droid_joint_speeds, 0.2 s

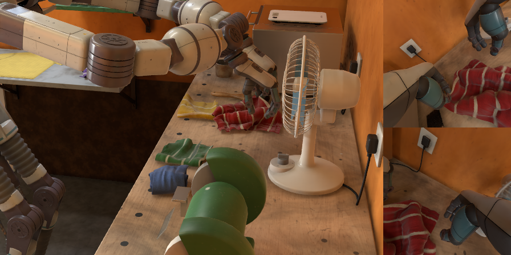R joints 102 19 -88 80 43 -76 77, 880 32 935, 1 -1 -100, 98 -18 1, 34, tips 21 30 153, 30 85 154, 6 85 155. L joints 90 46 -72 88 57 -56 30, 865 234 917, 1 -1 -100, -97 25 -1, 0, tips 22 -54 151, 30 -71 154, 6 -69 153. Torso joints 477. Base. Camera 956 -1598 1614, -16 89 -42, 98 18 1

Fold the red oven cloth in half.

[-0.02, -0.14, -0.06, -0.25, -0.02, 0.08, 0.04, 0.71, 0.000, 0.000, 0.000, 0.000, 0.000, 0.000, 0.000, 0.000, 0.000, 0.00, 0.00, 0.00, 0.00, 0.00, 0.00, 0.00, 1.00, 0.000, 0.000, 0.000, 0.000, 0.000, 0.000, 0.000, 0.000, 0.000, 0.000, 0.000, 0.000, 0.00]
